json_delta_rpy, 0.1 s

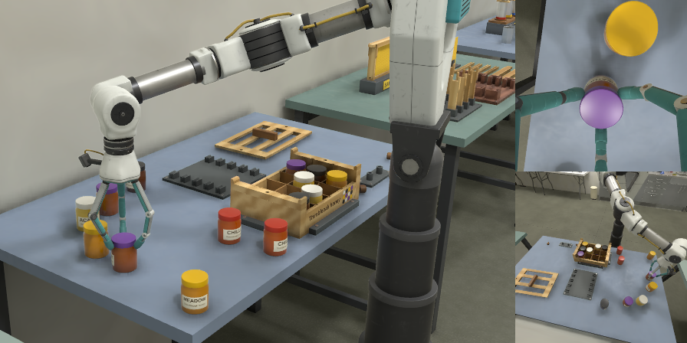R 565 185 65, 0 0 -100, -47 -88 0, 47, tips 0 -29 199, 26 15 200, -27 15 200. Base. Camera -217 1395 800, 34 -86 -37, -92 -38 3

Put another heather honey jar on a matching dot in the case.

{"arm": {"position": {"x": 0.0, "y": 0.1, "z": 9.9}, "grip": 0.18}}
